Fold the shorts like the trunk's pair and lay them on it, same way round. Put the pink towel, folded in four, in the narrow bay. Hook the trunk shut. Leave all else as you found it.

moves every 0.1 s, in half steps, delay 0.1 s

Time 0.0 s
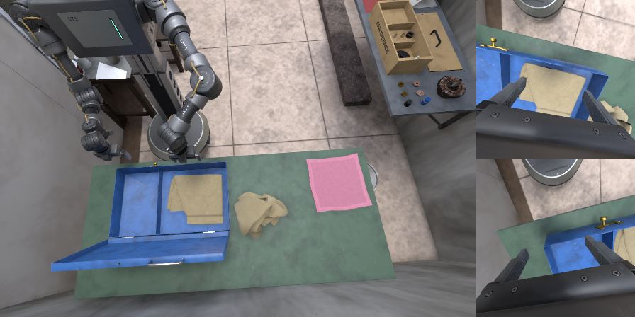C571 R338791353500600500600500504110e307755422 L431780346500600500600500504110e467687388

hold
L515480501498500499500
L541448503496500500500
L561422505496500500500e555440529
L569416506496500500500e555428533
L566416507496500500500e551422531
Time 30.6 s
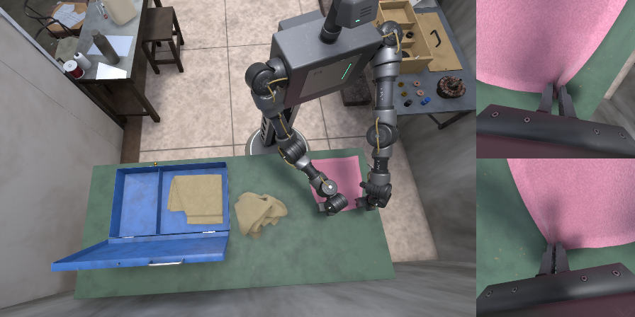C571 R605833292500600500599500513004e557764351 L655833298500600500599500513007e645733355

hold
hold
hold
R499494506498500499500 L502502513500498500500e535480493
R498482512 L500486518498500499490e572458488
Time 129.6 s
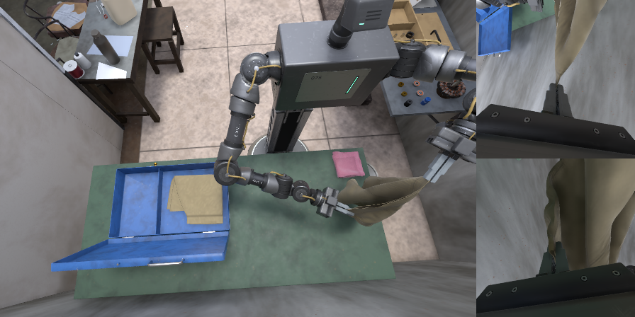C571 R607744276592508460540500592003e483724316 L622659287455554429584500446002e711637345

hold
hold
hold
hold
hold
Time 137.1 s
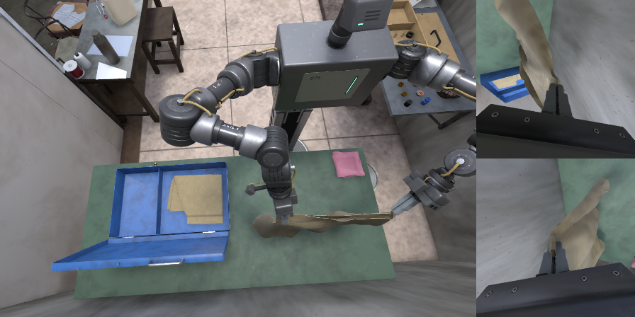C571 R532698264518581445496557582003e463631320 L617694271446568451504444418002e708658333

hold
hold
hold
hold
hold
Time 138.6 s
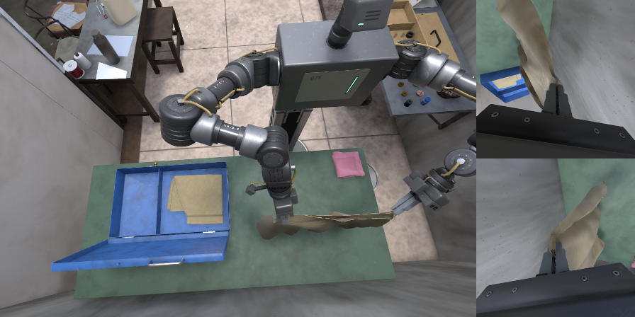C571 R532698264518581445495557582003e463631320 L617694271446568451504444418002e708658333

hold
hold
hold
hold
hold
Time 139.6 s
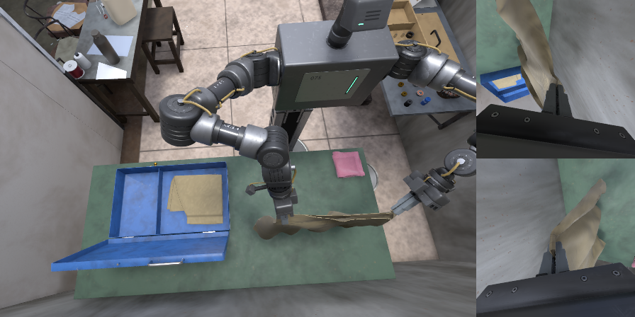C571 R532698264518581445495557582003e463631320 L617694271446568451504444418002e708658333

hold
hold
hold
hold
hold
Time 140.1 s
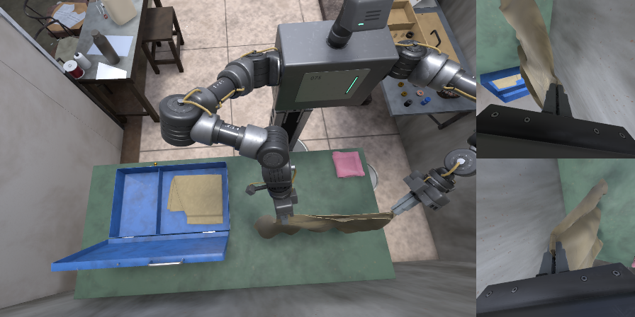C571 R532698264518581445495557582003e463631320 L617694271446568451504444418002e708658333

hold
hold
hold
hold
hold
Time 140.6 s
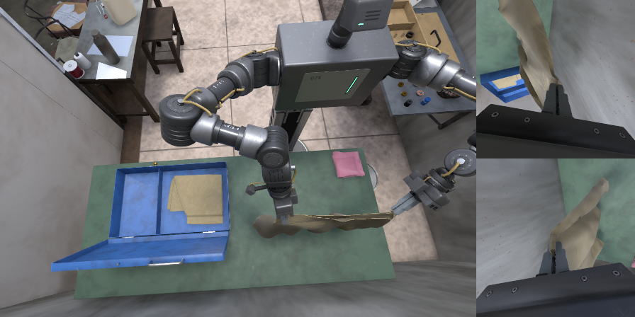C571 R532698264518581445495557582003e463631320 L617694271446568451504444418002e708658333

hold
hold
hold
hold
hold
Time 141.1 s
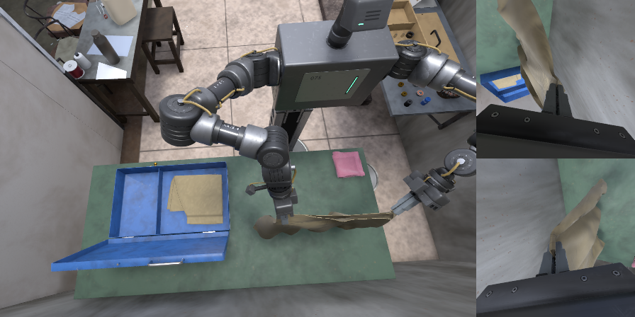C571 R532698264518581445495557582003e463631320 L617694271446568451504444418002e708658333

hold
hold
hold
hold
hold
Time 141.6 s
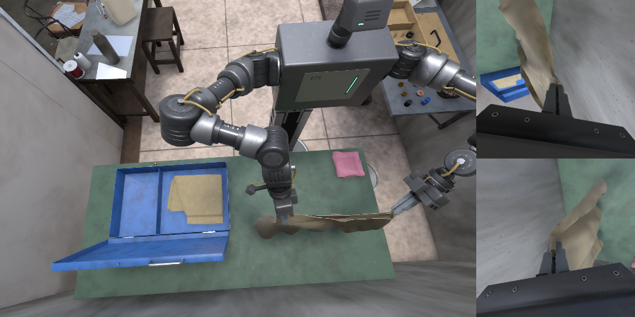C571 R532698264518581445495557582003e463631320 L617694271446568451504444418002e708658333

hold
hold
hold
hold
hold
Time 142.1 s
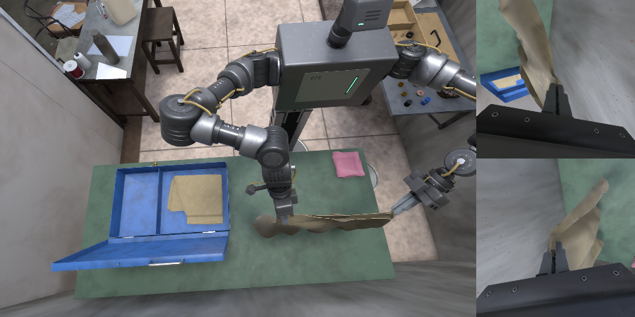C571 R532698264518581445495557582003e463631320 L617694271446568451504444418002e708658333

hold
hold
hold
hold
R500498469496500500500 L502496470496500500500
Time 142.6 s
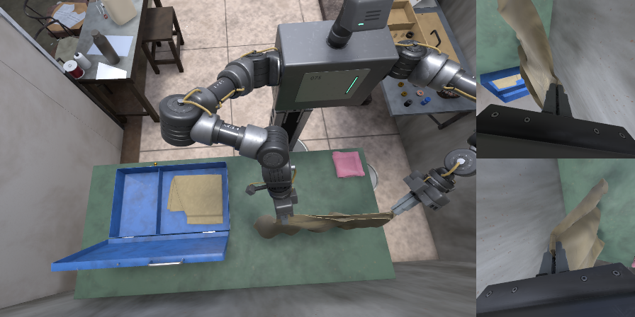C571 R532698264518581445495557582003e463631320 L617694271446568451504444418002e708658333

R502498436491500500500 L502496436491500500500
R502498413488500501500e516516481 L502496413488498498500
R501500411487500500500e516516481 L502498409488498498500e474504475
R502498413488500498500e516518481 L500496412488498498500e474502475
R502496418488500498500e517520480 L500494417487500500500e473504475
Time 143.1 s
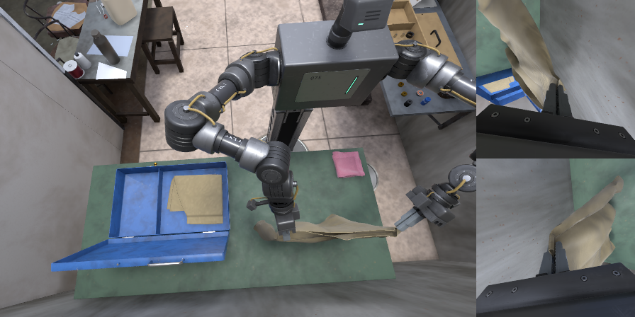C571 R533697250518578440495561579003e465634316 L617694257446565446504438421002e704660329

R502494418487500500500e520520479 L502492418487500500500
R502494418485500499500e520522479 L503494416487500500500
R502496413485500499500e523522478 L502496413487498500500
R502498418488500498500 L500496417488498498500
R501498446 L499496445
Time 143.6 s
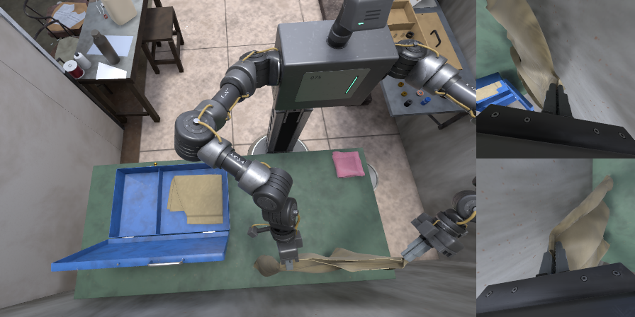C571 R533696230518572433496569572003e471639311 L617693236446559440504431428002e696661322

R499498479 L499496479496500500500
R498496499496500500500
hold
hold
hold
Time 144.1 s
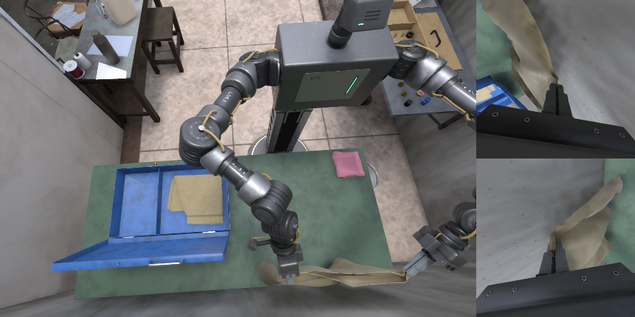C571 R533696223519569430496572569003e473640309 L617693229447557438504428431002e693662319

hold
R499522502 L499520502
R500540509 L501540507
R499552511 L501552512
R499552511 L502552510
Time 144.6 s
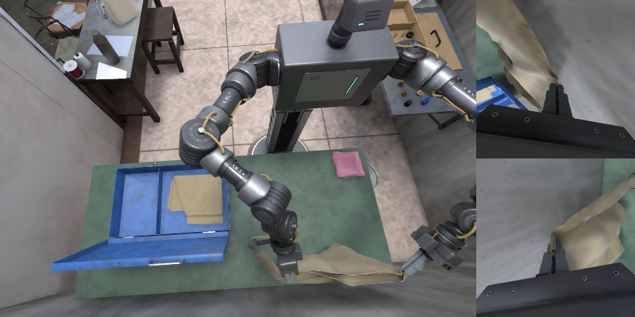C571 R533702223519569430496572570003e472644309 L617698230447557438504428430002e694666320

R500552509 L500554509
R500552513500500500500e493524496 L500554513
R498558530e489522499 L498558530500500500500
R497564550503500499500 L498564551503500499500
R496564563503500499500 L498566564
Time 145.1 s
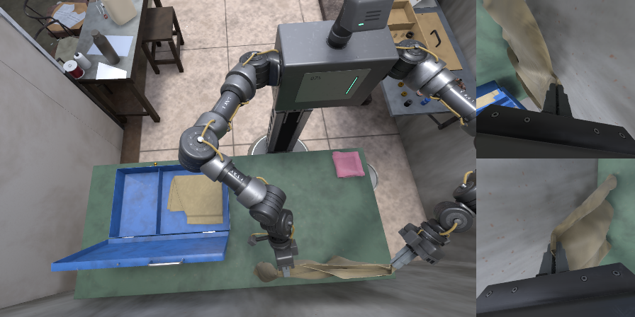C571 R533714226518569430496572570003e470650308 L616711233447557438504428430002e697673321

R495564565504500500500 L497564566503500499500
R495568565 L495566565504500500500e526534525
R495568563504500502500 L496568563e523534525
R496568563504500502500 L495570561504500502500e521534524
R496568563504500500500 L497568562504500502500e522540527
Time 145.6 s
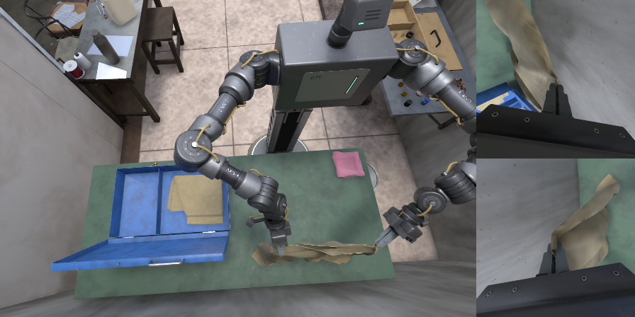C571 R532731242518571432496569572003e464658309 L616728249447560440504431428002e703683327

R496568563 L496568563504500500500e518542525
R497566562503500499500 L498566564e516540526
R496568563504500500500 L496566563503500499500
R495568563 L496568563
R495566561503500499500e493542505 L497568562504500500500
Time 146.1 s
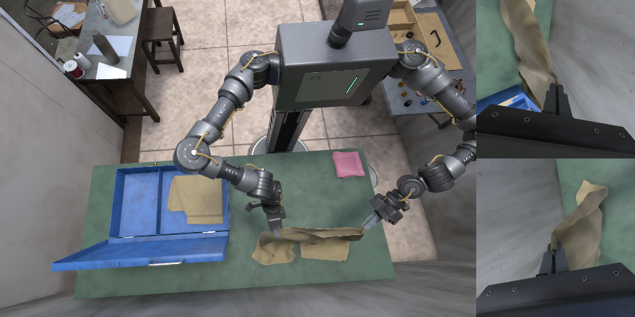C571 R531749258518573435496567574003e462668309 L615745264447561441504433426002e708693334

R497566562503500499500e494542503 L497568562
R496568563504500500500e495548506 L496568563504500500500
R495570565504500502500 L498568564
R495570565504500502500 L496570563504500497500
R495568565504500500500 L494570567505498496500
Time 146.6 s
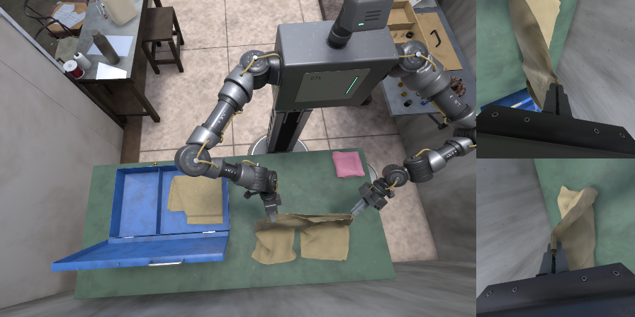C571 R530768275518576437496565576003e459683311 L614764281447563444504435424002e710706343

R495568565504500500500 L494570567505496496500
R496570568504500500500 L496570568505494496500e496546529
R496570568504500500500 L496570568505496494500
R496570568504500500500e474582550 L497570566505496494500
R495568565504500500500e476584555 L497570566505496494500
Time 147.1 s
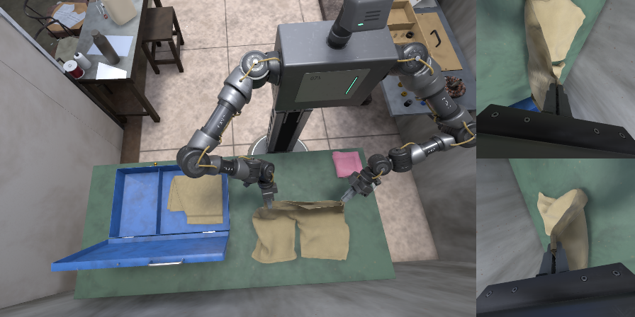C571 R530784290518578440496562579003e456697317 L613780296451567445504438421002e709716349

R495568565504500500500e479586561 L497570566505494494500
R497568566504498497500e486588565 L496570568504496493500
R497570566503500499500e494584564 L496570568503496495500
R495570565504500500500e504576556 L496570568505496496500
R496566563e506570557 L498568564505494496500
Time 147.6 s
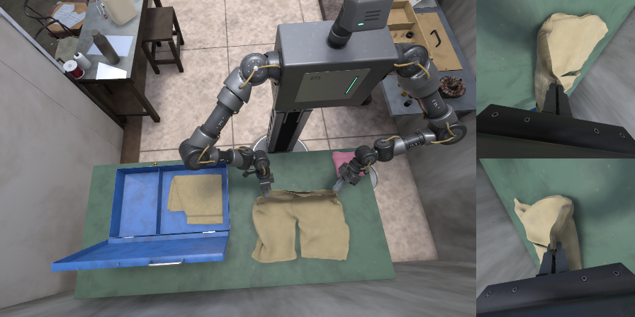C571 R529801307518581444496558581003e453719331 L612798313456572446504441419002e706729359

R497560562e510564555 L499560563
R497552557500500500500e514556548 L497552557
R497546553e511552553 L498546555501500498500
R497544553e507548556 L497546553
R496546555 L496546555
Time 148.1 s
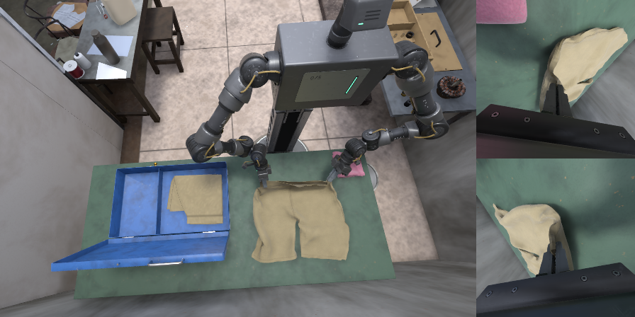C571 R528816321518582445495557582003e455734345 L611812328459574446505443418002e702739369

R498542551 L497542553
R499528533 L500526534
L500510513
hold
R500500500
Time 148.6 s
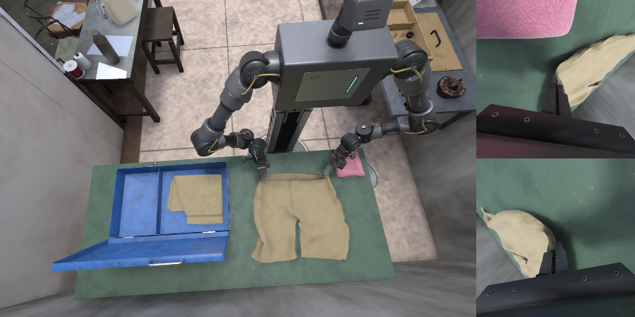C571 R527824331518581445495557582003e458741353 L611820338459574447505443418002e699744376

hold
hold
hold
hold
hold
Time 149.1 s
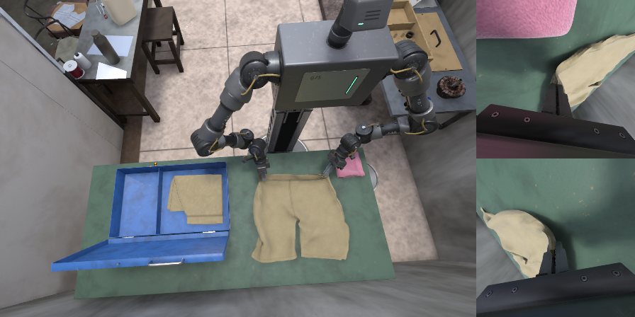C571 R527824331518581445495557582003e458741353 L611820338459574447504443418002e699744376

hold
hold
hold
B495500500
B482500500
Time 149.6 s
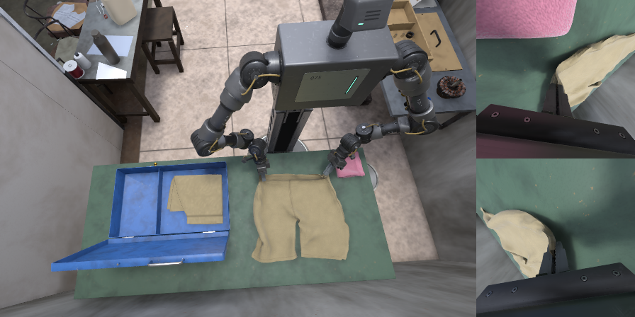C571 R527824331518581445495557582003e458741353 L611820338459574447504443418002e699744376

B467500500
B459500500
B463500500
B475500500
hold
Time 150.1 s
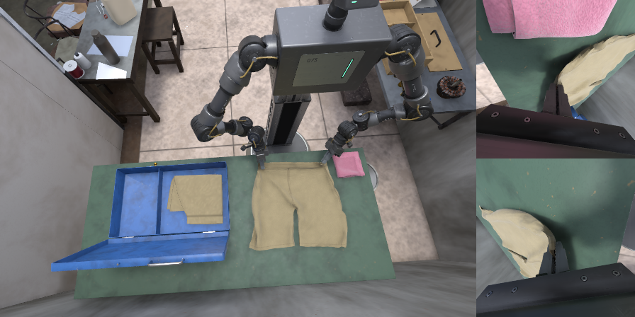C571 R526823350518581444495557582003e457741369 L610820357459574446504443418002e698744392

hold
hold
hold
hold
hold
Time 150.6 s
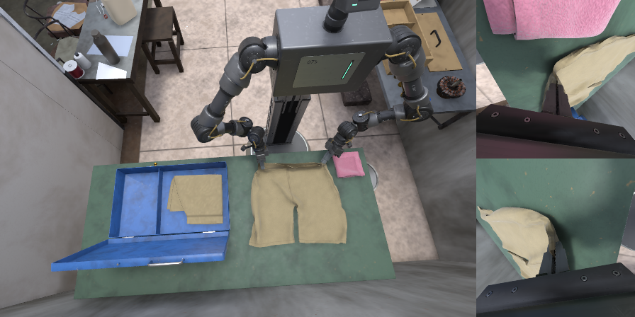C571 R526824349518581445495557582003e457741371 L610820356459574447504443418002e698744394

hold
hold
hold
hold
hold
